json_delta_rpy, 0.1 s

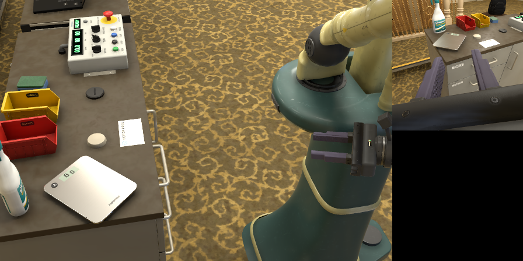R 203 310 284, 88 -45 -14, -41 -88 23, 39. Camera 604 984 975, -14 -74 -66, -98 18 0

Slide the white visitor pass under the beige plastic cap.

{"arm": {"position": {"x": 5.7, "y": -7.2, "z": -3.1}, "rotation": {"roll": 3.1, "pitch": 3.7, "yaw": -3.8}, "grip": 0.23}}
